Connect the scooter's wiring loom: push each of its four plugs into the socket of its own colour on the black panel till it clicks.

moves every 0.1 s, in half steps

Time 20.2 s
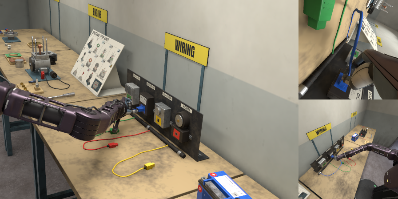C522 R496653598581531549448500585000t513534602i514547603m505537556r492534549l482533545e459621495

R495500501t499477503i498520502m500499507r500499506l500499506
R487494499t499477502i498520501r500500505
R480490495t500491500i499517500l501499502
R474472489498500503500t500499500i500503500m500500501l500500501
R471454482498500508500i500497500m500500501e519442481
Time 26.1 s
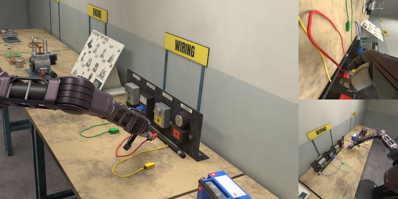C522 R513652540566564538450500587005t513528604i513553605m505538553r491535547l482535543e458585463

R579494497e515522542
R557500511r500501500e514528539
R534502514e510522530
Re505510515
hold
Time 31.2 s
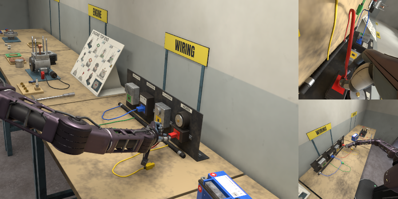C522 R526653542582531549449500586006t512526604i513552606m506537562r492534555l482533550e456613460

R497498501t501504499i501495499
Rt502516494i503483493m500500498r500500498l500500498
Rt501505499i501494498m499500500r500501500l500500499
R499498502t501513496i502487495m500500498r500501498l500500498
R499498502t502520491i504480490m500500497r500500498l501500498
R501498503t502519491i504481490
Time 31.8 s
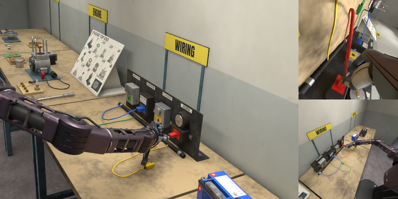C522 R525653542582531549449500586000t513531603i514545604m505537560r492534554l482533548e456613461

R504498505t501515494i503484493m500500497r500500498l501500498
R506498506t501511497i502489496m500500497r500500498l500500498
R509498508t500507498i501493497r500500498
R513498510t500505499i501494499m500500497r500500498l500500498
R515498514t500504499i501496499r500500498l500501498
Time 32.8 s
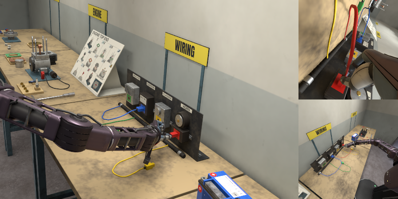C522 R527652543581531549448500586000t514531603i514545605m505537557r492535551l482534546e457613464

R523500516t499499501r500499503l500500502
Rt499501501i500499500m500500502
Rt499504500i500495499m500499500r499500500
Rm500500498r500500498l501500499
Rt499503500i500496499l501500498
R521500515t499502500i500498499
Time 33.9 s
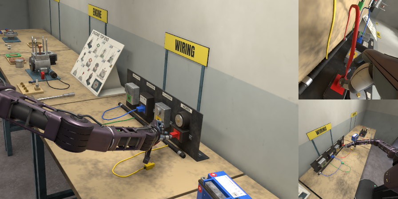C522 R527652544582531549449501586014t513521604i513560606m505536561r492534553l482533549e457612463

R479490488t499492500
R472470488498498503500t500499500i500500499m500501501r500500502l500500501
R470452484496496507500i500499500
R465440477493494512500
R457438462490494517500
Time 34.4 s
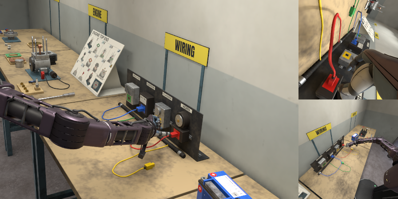C522 R522645540579535549447500585023t513515605i512563605m505536562r492534556l482533550e455605456

R446450442484492523500
R442468423482490526500
R440490410481490528500
R443508412482490529500
R456538426484492523500e472506462
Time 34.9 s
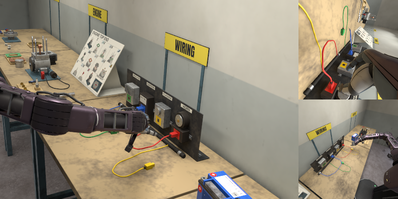C522 R508639522567557548441500581022t513515605i512563605m505537562r492534556l482533550e447590442

R470566442488494516500
R484582465492496509500
R494578480
R497564493
R500546496
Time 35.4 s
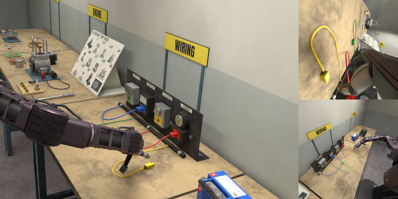C522 R504656513561564547439500579022t513515605i512563605m505537562r492534556l482533550e446596440

R499524497
hold
hold
R498500503
hold
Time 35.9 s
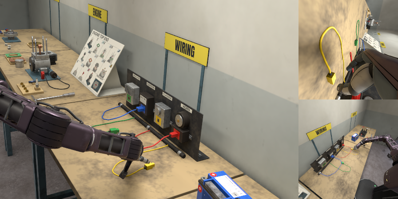C522 R505659513561564547439500579022t513515605i512563605m505537562r492534556l482533550e447598441

hold
R506516506t500506500i500494500
R513534513
R517546518i500494500
R517542518t500506500i500494500
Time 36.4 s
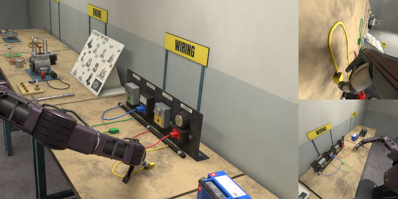C522 R507666515561564547439500579014t513520605i513557606m505537562r492534556l482533550e449601445

R513532513t500505500i501494500
R508520507t500505500i501494500
R502508504t500505500i501494500
Rt500506500i500494500
Rt501512496i502488496m500500499r500500499l500500499
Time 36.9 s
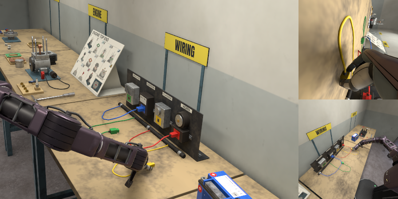C522 R509669516561564547439500579006t512525605i513552606m505537563r492534556l482533550e451604448

Rt503524490i504477489m500500497r500500497l500500498
Rt504532483i506469481l501500498
Ri506470482m500500497l501500498
Rt504532484i506469482m500500497r500500498l501500498
R496490500r500500498
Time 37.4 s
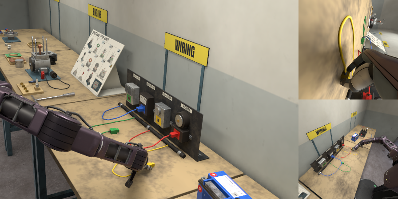C522 R509669516561564547439500579004t512527604i513550605m506537558r492534552l483533547e451604448

R492472498m500500497r500500498l500500498
R489448495
R484424495i506470483m500500497r500500498l500500498
R482406503500502500500
R480394521
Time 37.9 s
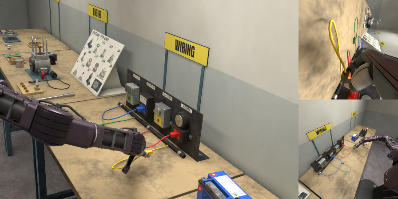C522 R506654516561564546439501580004t512527604i513550605m506537555r492534550l483533545e448597443

R482402550502504501500t505532484m500501498r499501498l500501499
R485416580502506501500
R486442604500508500500
R488466617500508500500
R487486621500508500500r500501499l500501499
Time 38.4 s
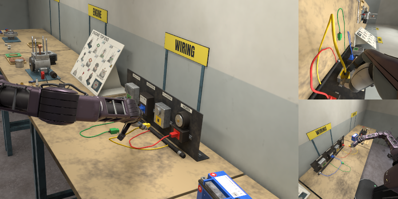C522 R503639537563564543444500583004t512527604i513550605m506538553r491534548l482534544e451586449

R488498624500508500500
R490514620500508500500
R493532615500508500500
R504548598500508500500
R516554578
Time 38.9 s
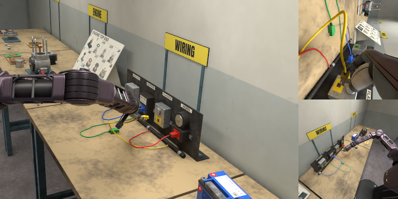C522 R502645563566565538449500586004t512527604i513550605m506538553r492535547l482535543e460583472

R526548553
R530536535
R524522519
hold
hold
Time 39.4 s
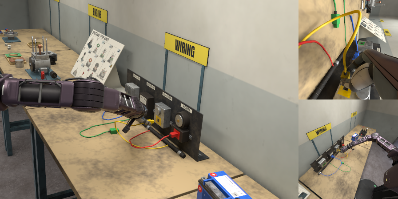C522 R508652569566565538450500586004t512527604i513550605m506538553r492535547l482535543e463592482

hold
Rt506532484r500501499
R502498501
R510498506
R520498510498496499500
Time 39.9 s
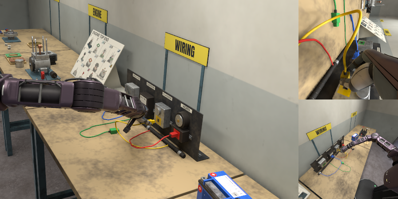C522 R509652570566565538449500586004t513527604i513550605m506538553r492536547l482535543e463593482

R522498513
R519500511
R513498510
R512498507
R512498507498496496500
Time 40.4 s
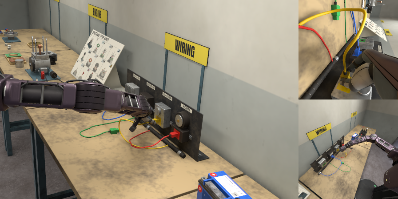C522 R513652572565565539448501585004t513527604i513550605m506538553r492536547l482535543e463595486

R514498508494494494500
R515496509491492492500
R520496510490492494500
R520498510491492495500
R523498509494496494500
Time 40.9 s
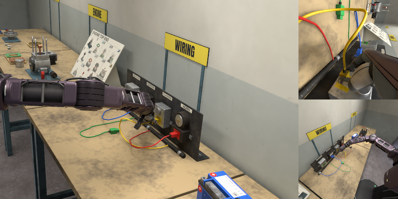C522 R515652574565565540442509581004t518528604i514550605m506538553r492536547l482535543e463596491

R521500508498498496500t499531485
R519500507
hold
hold
R507500504t499516494i503482493
R500498500t500499500i500499500
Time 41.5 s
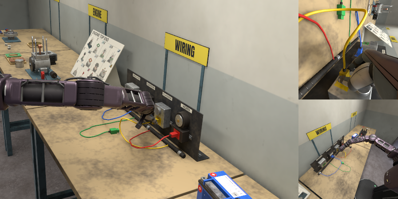C522 R515652574565565540441510580003t519529604i514551606m506538553r492536547l482535543e463596492

R496498500t500498500i499502500
R494500499502502497500t500496500i499504500
R489504495511504490500t499496500
R482506491521504480500i500503500
R475508487527506474500t498498500m500499502r500500501l500500501
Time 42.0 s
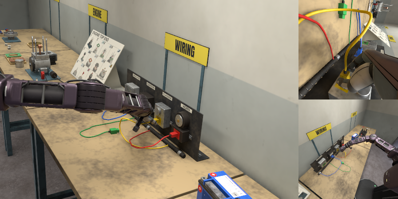C522 R514652573570558542443508582010t519524604i514556606m506538553r492536547l482535543e463597486

R472504488531506472500t496498500m500499505r500498505l501498502
R474504489531506472500t495499501m500498506r500499504l500499504
R480504490528506473500m500499506r500498504l500499503
R488502493519504481500t497500500m500500502r500499504
R493500496t498500500m500500502r500499504l500500501
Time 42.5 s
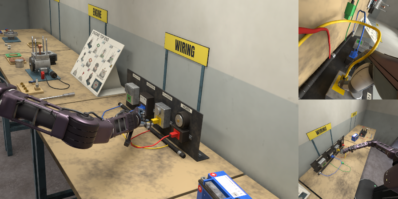C522 R509653570581532549448500586012t514522605i513557606m506536560r492534552l482533547e459617473

Rm500500502r500501503l500500501
Rr500500502
Rr500500501l500500501
R498498503t500505500i500493500m499501501l501500503
R498496508
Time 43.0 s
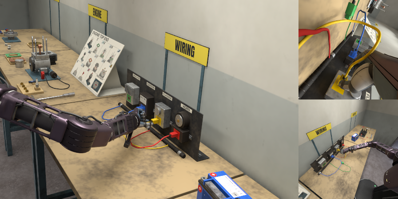C522 R509653570581531549448500586009t513524605i513554606m505536562r492534555l482533549e458618472

Rt500505500i500493500
R499496506t500505500
R500498504t500504499i501493498
R501498503t501513496i502486495m500500498r500500498l500500498
R502500504t500501500i500501500m501500500r499500500l500499500
